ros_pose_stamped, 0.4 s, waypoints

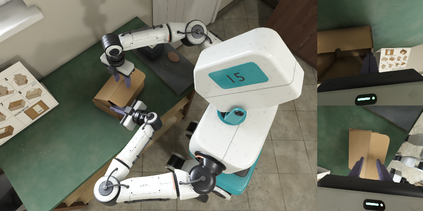R 531 28 205, 1 0 -100, -100 0 -1, 50. L 529 133 109, 87 1 -50, -3 100 -4, 2. Base. Camera 150 358 1052, 20 -34 -92, -86 -51 1
right_pose: {position: {x: 0.5305, y: 0.0281, z: 0.2047}, orientation: {x: -0.705, y: 0.709, z: -0.003, w: 0.001}}
right_gripper: {position: 0.0497}
left_pose: {position: {x: 0.5293, y: 0.1326, z: 0.1095}, orientation: {x: -0.022, y: 0.865, z: -0.008, w: 0.502}}
left_gripper: {position: 0.0017}
base: {forward: 0.0000, left: 0.0000, turn_left: 0.000}

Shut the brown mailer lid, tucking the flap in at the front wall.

right_pose: {position: {x: 0.5330, y: 0.0255, z: 0.1857}, orientation: {x: -0.705, y: 0.709, z: -0.003, w: 0.001}}
left_pose: {position: {x: 0.5301, y: 0.1333, z: 0.1085}, orientation: {x: -0.024, y: 0.866, z: -0.010, w: 0.499}}
left_gripper: {position: 0.0257}
